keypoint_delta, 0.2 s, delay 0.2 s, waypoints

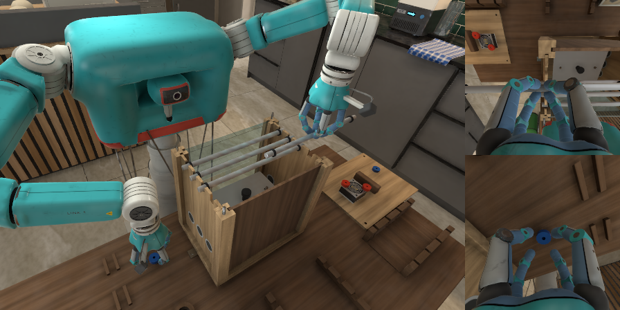R -155 635 330, 0 100 0, -77 0 64, 42, tips 0 -28 123, 27 0 123, 0 28 123, -27 0 123. L 216 342 484, -1 100 0, -21 0 -98, 11, tips 0 13 120, 13 0 122, 0 -12 121, -12 0 121. Base. Camera 650, 5 66 75, 100 -7 0

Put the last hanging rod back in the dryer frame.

R500499500502501496495500502t500500500i500500500m500501499r500500500 L422500439503499510497499487t500490495i480500487m502518489r518500489 B501500500
